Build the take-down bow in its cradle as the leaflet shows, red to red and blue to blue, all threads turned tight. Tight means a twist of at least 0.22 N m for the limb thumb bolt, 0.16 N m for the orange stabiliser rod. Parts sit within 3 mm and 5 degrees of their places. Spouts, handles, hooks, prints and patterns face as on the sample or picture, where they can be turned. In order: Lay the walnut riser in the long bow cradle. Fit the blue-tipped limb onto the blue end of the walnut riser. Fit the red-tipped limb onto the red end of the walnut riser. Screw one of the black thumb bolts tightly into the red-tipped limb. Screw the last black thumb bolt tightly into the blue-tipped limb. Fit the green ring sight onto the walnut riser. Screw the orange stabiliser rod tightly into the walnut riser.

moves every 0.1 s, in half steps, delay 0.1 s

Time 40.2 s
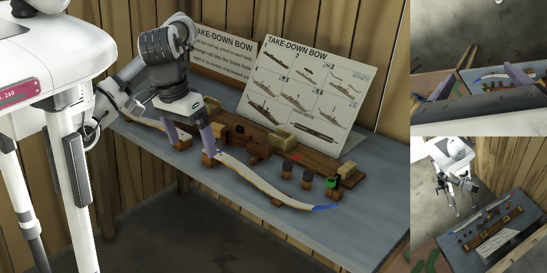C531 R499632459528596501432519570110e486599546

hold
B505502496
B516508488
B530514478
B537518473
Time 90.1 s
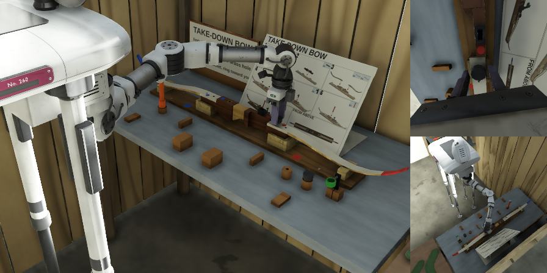C531 R565693598499600500548500588042e476634589

R500500500500448500500
hold
hold
hold
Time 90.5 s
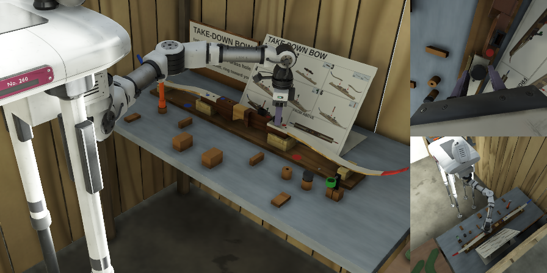C531 R565693598499600500518500598042e476634589

R500500500500504500460
R500500500500510500460
R500500500500536500460e497498500
R500500500500564500500
R500500500500596500463e500502500
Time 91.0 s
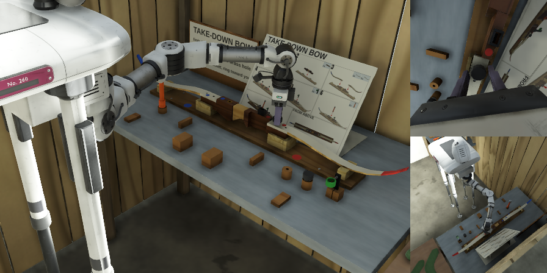C531 R565693598499600500528500596037e476634589

R500500500500616500500
R500500500500626500500e499506501
R500500500499628501500
R500500500499628501500e501502499
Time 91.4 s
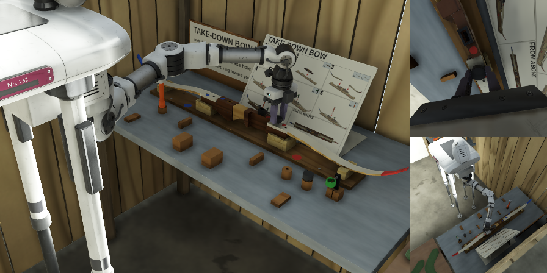C531 R565693598499600500586501552031e476635589

R500500500499628501500
R500500500500628500500e500502500
R500500500500628500500
R500500500500628500500e503502500
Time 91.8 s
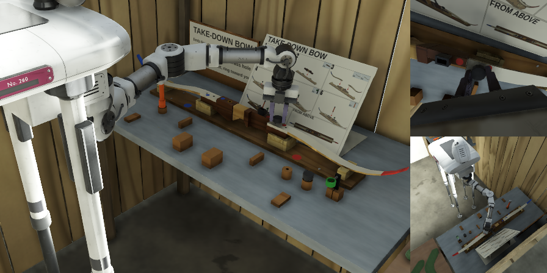C531 R565693598499600500594501466031e476636589

R503500500501628501500
R503500500501628501500e503502497
R501500499501628501500
R501500499501628501500e506498498
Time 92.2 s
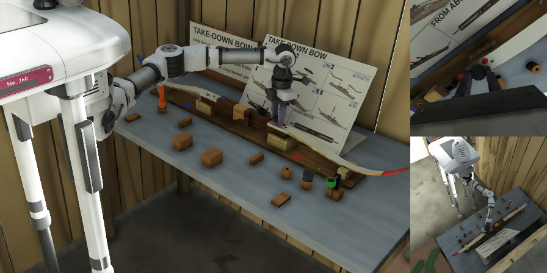C531 R565693599499600500533500406031e476637590

R501500499501630501500
R501500499500630500500e504496499
R503500497500628500500
R503500497500628500500
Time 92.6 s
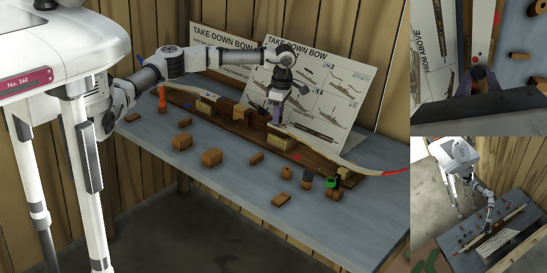C531 R565694599498600501447500415031e476637590

R503500497499628501500e504504499
R503500497499630501500
R502500496500630500500e499500501
R502500496500628500500
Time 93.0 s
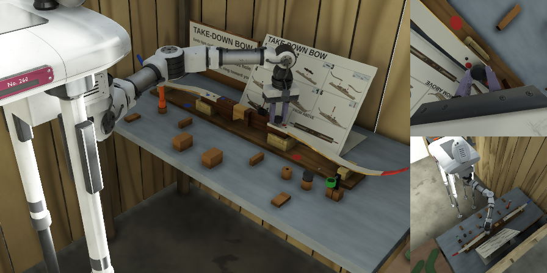C531 R565694599499600501401499487031e476638590

R502500496499628501500e499498499
R500500497500628503500
R500500497500626503500
R500500497500610503500e503500497
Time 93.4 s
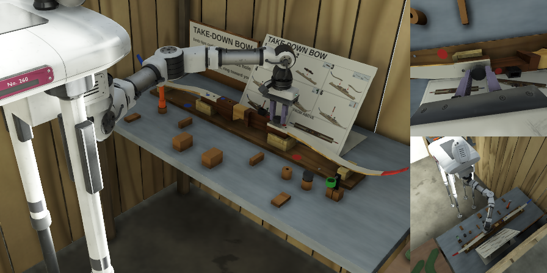C531 R565694599500600501428499569031e476638590

R500500497500588503500
R500500497501552501500
R500500497501522501500
hold
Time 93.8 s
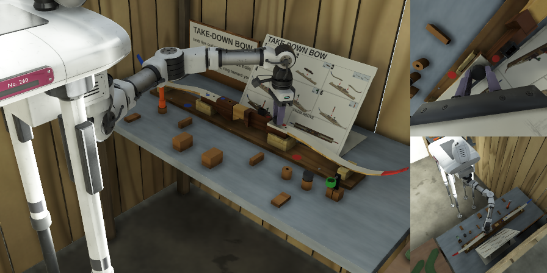C531 R565694599500600501481499598031e476639590

hold
R499500499500492500512
R499500499500482500500
R500500500501460501500
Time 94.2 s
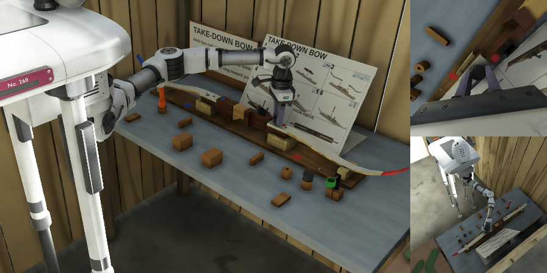C531 R565694598500600501482499598031e476639590

R500498500501434501500e506494498
R500500500500404500500
R500500500500384500500e501494499
R500502500500374500500
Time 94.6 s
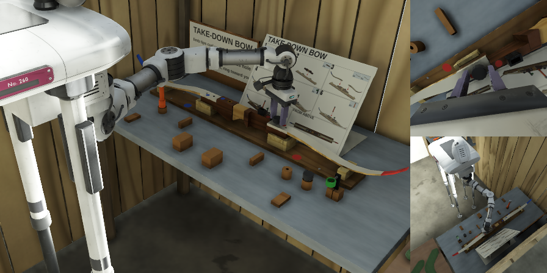C531 R565693598499600501443499582043e476639590

R501498501501372499500e500496500
R499500501501372499500
R499500501500374500500e501490499
R500500500500374500500
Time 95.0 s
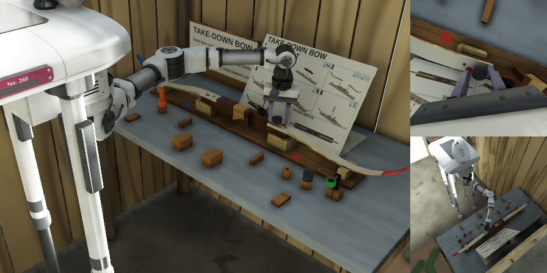C531 R565693598499600501400499508043e476638590

R500498500500372500500
R500498500501372499500e503500500
R500500500501372499500
R500500500500372500500e501494499
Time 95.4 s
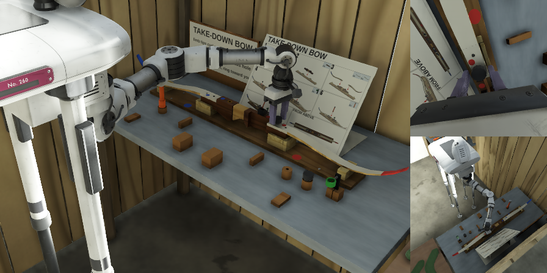C531 R565693598499600501431500428043e476638589

R500500500500372500500
R500500500500374500500e501492499
R499500499500374500500
R500500500500372500500e501492499
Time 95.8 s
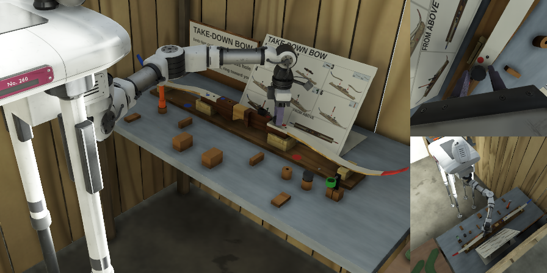C531 R565693598498600501512501401043e477637589

R500500500500372500500
R500500500501372499500
R500500500501372499500e499496501
R500500500500372500500
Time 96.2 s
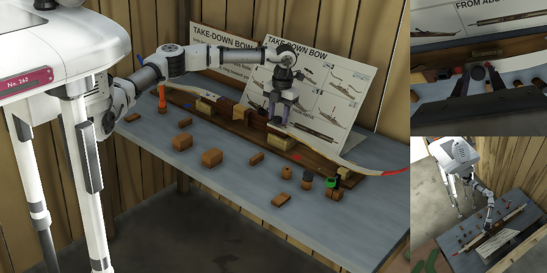C531 R565693598498600500584501446043e476636589

R500498500500374500500e501490499
R500500500500374500500
R500500500501372499500e500490500
R500500500501372499500
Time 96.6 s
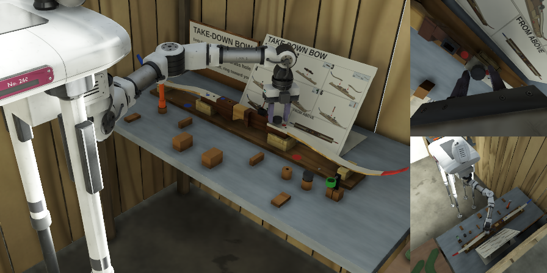C531 R565693598499600500595501531043e476635589

R500500500501376499500e500490500
R500500500500390500500
R500500500500412500500
R500500500499448499500
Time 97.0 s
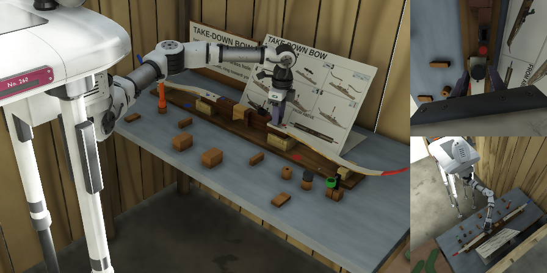C531 R565693598499600501540500592043e476633589

hold
hold
hold
R500500500501504501460
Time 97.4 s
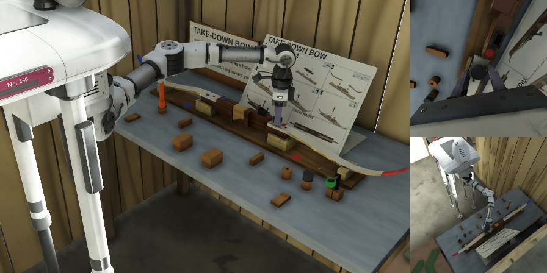C531 R565693598500600500518500598043e476634589

R500500500501510501460
R500500500500536500460e500498500
R500500500500564500500
R500500500500596500460e503502500
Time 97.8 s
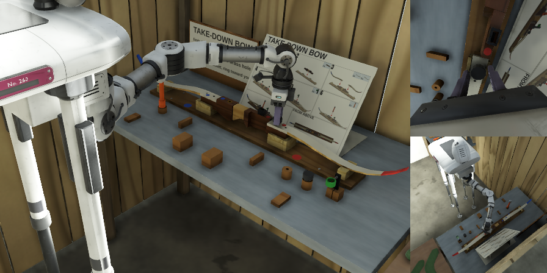C531 R565693598499600501534500594034e476634589

R500500500499616501500
R500500500499626501500e501502499
R500500500499628501500
R500500500500628500500
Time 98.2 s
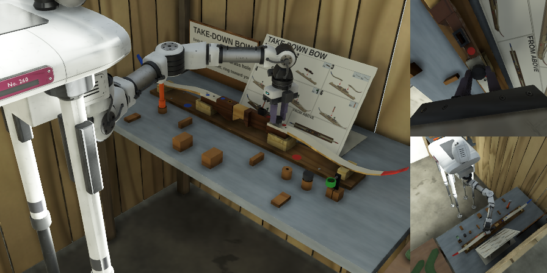C531 R565693598499600500591501542030e476635589

R500500500500628500500e503504500
R500500500499628501500
R500500500500628503500e507500496
R501500499501628501500
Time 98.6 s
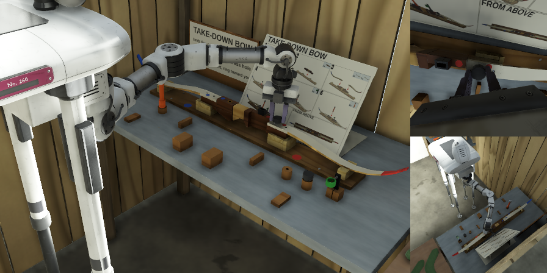C531 R565693598499600500590501456030e476636589

R501500499501628501500e503502497
R501500499501628501500
R501500499501628501500e503498497
R501500499501630501500
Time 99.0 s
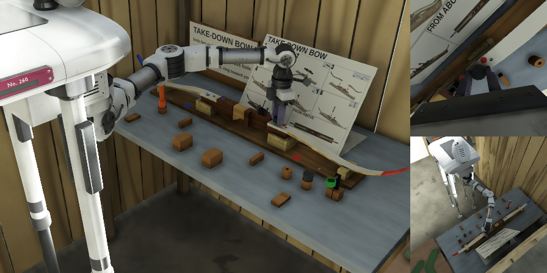C531 R565693599498600500523500403030e476637589

R501500499501630501500e499500499
R503500497500628500500
R503500497500628500500e500500500
R503500497500630500500
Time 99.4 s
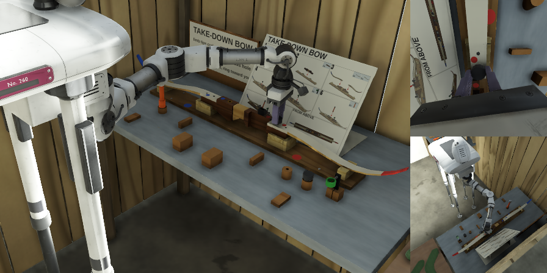C531 R565693599498600501439500421030e477638589

R503500497500630500500e496500501
R502500496499628501500
R502500496499628501500e497500500
R502500496499628501500
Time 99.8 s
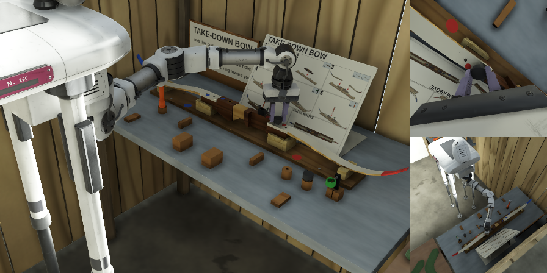C531 R565693599499600502400499498030e476638590

R502500496499630501500e504500499
R500500497499630501500
R500500497499626501500e504500499
R500500497500610503500
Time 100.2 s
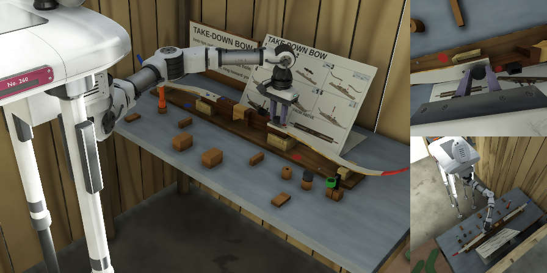C531 R565693599500600501436499577030e476639590

R500500497500588503500
R500500497500552503500
hold
hold
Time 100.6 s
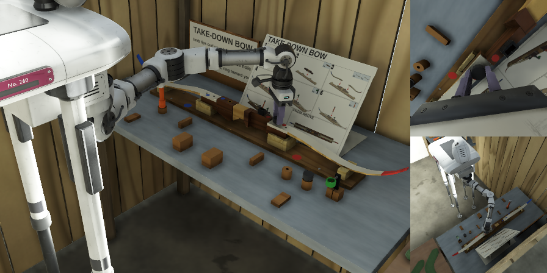C531 R565693599499600501482499598030e476639590

R499500499500500500500
hold
hold
R501500499500494500512
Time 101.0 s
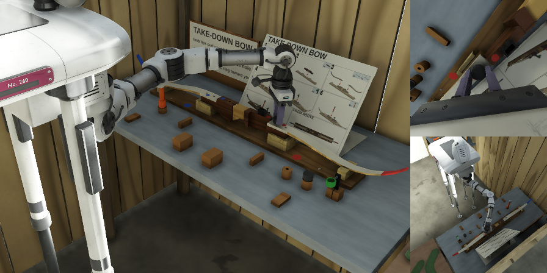C531 R565693598500600501483499599030e476639590

R501500499500484500500
R501500499500460500500e501494499
R500500500500432500500
R500500500500404500500e497494500
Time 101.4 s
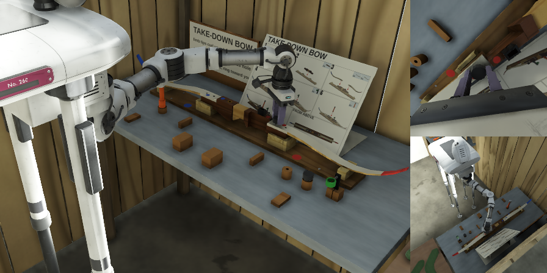C531 R565693598499600501465499594040e476639590

R499500501500384500500
R500500500501374499500e503494500
R500500500501372499500
R500500500500372500500e501494499
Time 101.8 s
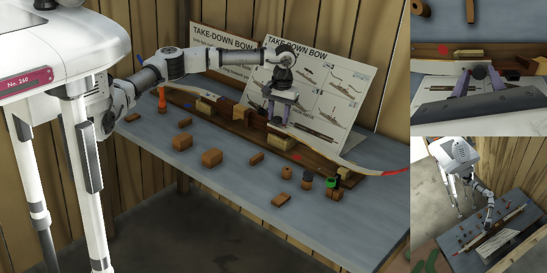C531 R565693598499600501408499540042e476638590

R500500500500372500500
R500500500500374500500
R500500500500374500500e501498499
R499500501500372500500
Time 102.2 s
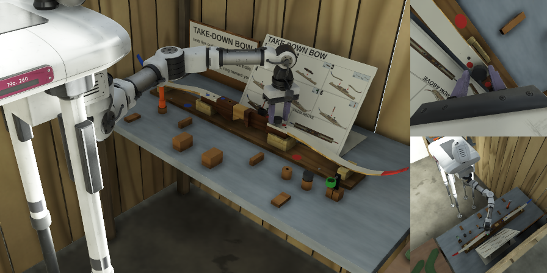C531 R565693598499600501411499455042e476638590

R500500500501372501500e500494497
R500500500501372499500
R500500500501372499500e500492500
R500500500500372500500
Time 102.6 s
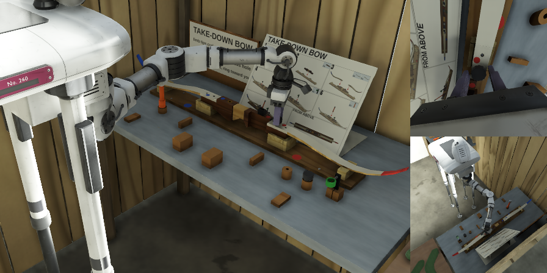C531 R565693598499600501479501402042e477638589

R500498500500374500500e499492499
R500498500500374500500
R500500500500372500500e501490499
R500500500500372500500
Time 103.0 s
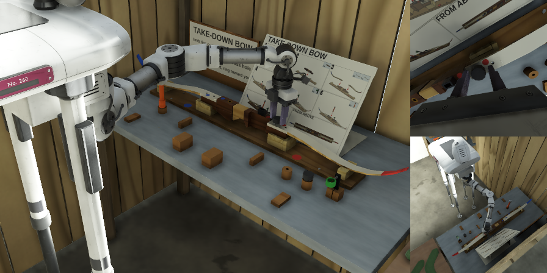C531 R565693598498600500562501421042e477636589

R500500500501372499500
R499500499501372499500e497498503
R500500500500372500500
R500500500500374500500e501490499
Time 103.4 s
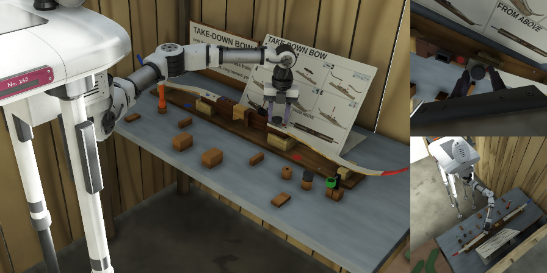C531 R565693598499600500600501499042e476636589

R500500500500374500500
R500500500501372499500
R500498500501374499500e496494501
R500500500501390499500
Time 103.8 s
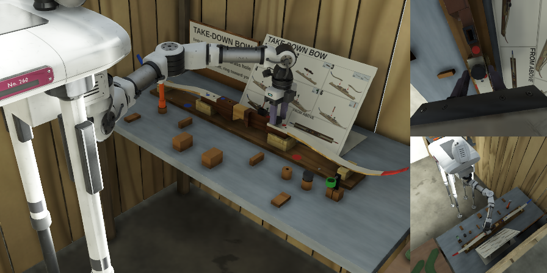C531 R565693598499600500564500577042e476635589

R500498500500414500500e499488499
R500502500500450500500
R500500500500480500500
hold
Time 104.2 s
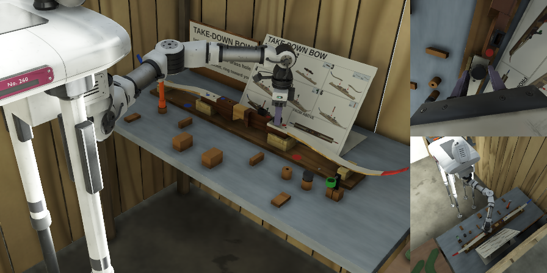C531 R565693598499600501519499598042e476633589

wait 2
R501500501500502500460
R500500500500510500460
R500500500500536500460
R500500500500566500460
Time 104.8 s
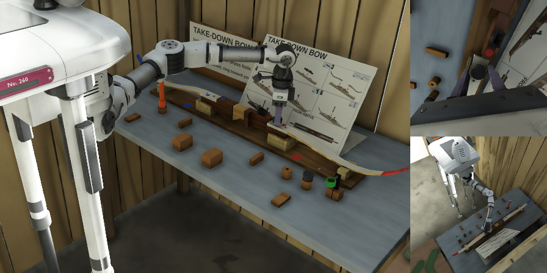C531 R565693598499600501521500598040e476633589

R500500500499596501500e501504499
R500500500499614501500
R500500500499624501500e501502499
R500500500500628500500
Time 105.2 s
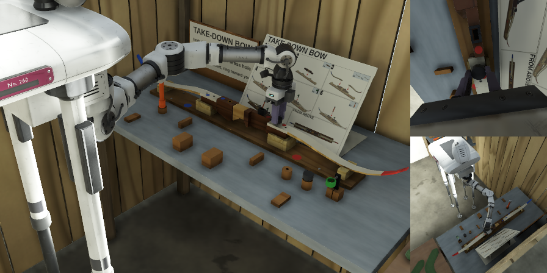C531 R565693598499600500572501569030e476634589

R500500500500630500500
R500500500499628501500e501506499
R500500500499628501500
R500500500500628503500e504498496
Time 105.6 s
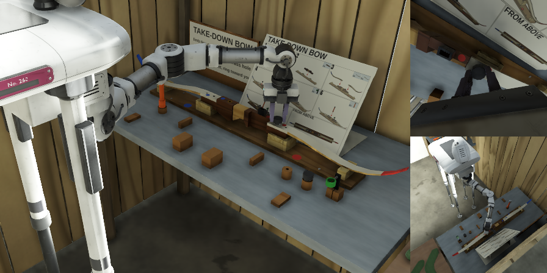C531 R565693598499600500599501488030e476636589

R501500499501628501500
R501500499501628501500
R501500499501628501500e506500498
R501500499501630501500
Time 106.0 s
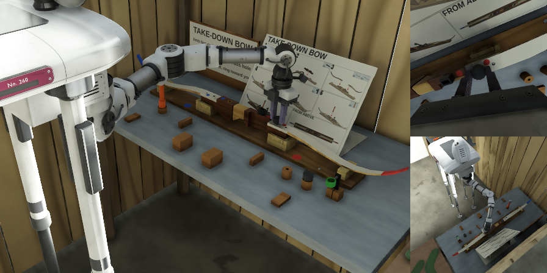C531 R565693599499600500553500415030e476637590

R501500499501630501500
R501500499501628501500e501502499
R501500499500628500500
R503500497500628500500e497498500
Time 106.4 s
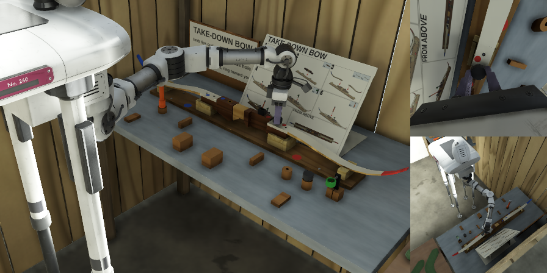C531 R565693599498600501468500405030e476638589

R503500497500630500500
R503500497499630501500e499500499
R503500497499628501500
R502500496499628501500e497500500
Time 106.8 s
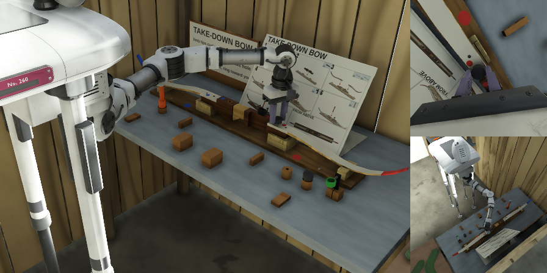C531 R565693599499600502406499466030e476638590

R502500496499628501500
R500500497499628501500e497500500
R500500497499628501500
R500500497500626503500
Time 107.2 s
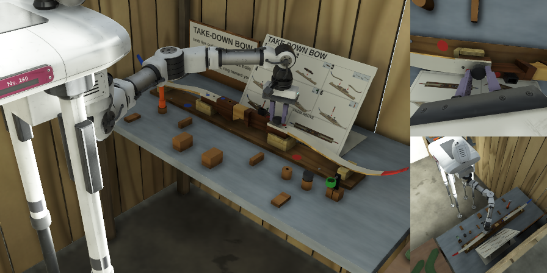C531 R565693599500600501414499551030e476638590

R500500497500610503500e503498497
R500500497500588503500
R500500497501552501500
R500500497501522501500
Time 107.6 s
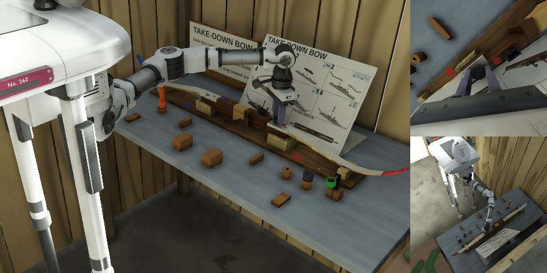C531 R565693599500600501473499596030e476639590

hold
hold
R499500499500494500512
R500500500500484500500
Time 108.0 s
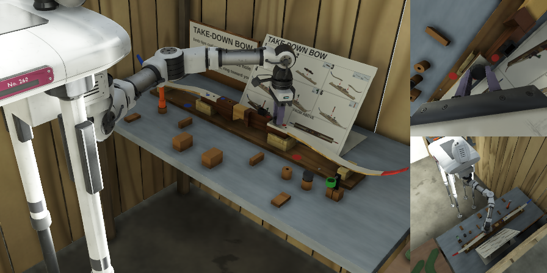C531 R565693599500600501483499599030e476639590

R501500499500458500500
R501500499500432500500e501496499
R500500500501406501500
R499498501501390501500
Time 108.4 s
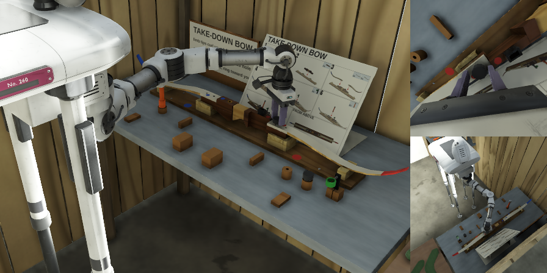C531 R565694598500600501458499591042e476639590

R500500500500380500500e501496499
R499500501501378499500
R499500501501378499500
R500500500500378500500e499494499
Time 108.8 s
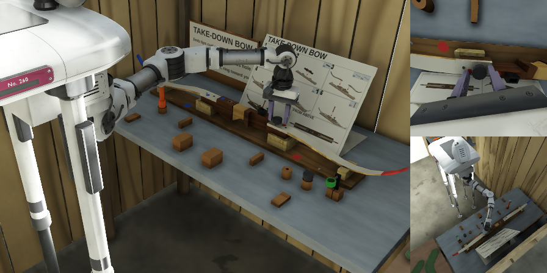C531 R565693598499600501406499533042e476638590

R500500500500378500500
R500498500500378500500
R500500500501378499500e500498500
R500500500501378499500
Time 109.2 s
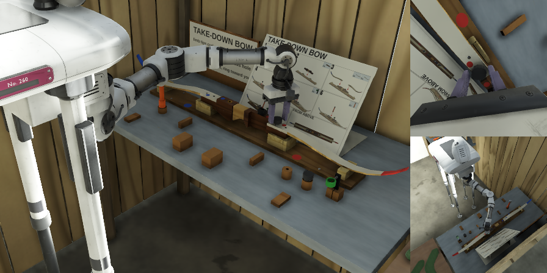C531 R565693598499600501413499451042e476638589

R500500500500378500500e501496499
R500500500500378500500
R500500500500378500500e501494499
R500500500500380500500
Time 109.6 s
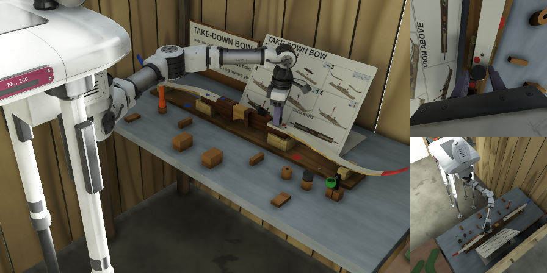C531 R565693598498600501479500402042e477637589

R500498500500394500500
R500500500500414500500e497496500
R500500500500448500500
hold
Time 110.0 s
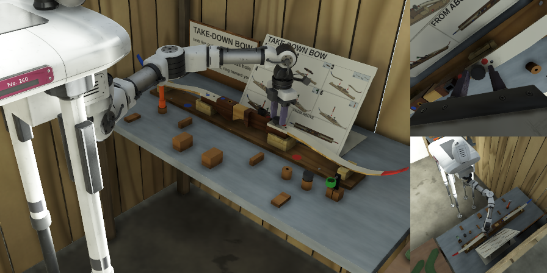C531 R565693598498600500550501413042e477637589

hold
hold
R500500500500502500460
R500500500500510500460
R500500500500536500460
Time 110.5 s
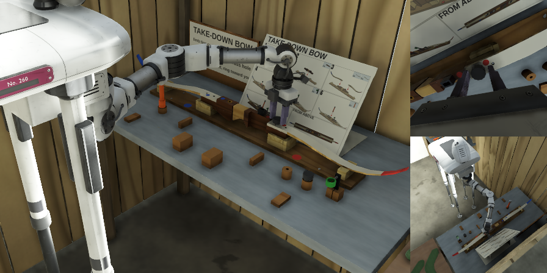C531 R565693598498600500557501418042e477636589

R500500500500566500460
R501500499500596500500e497500500
R501500499500614500500
R501500499500624500500e500500500
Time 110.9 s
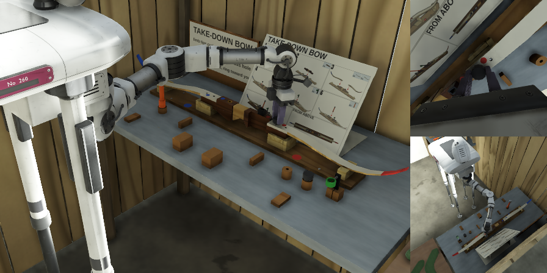C531 R565693598498600501520501402030e477637589

R500500500499628501500
R500500500499628501500e497500500
R500500500499628501500
R501500499500628500500e503500500
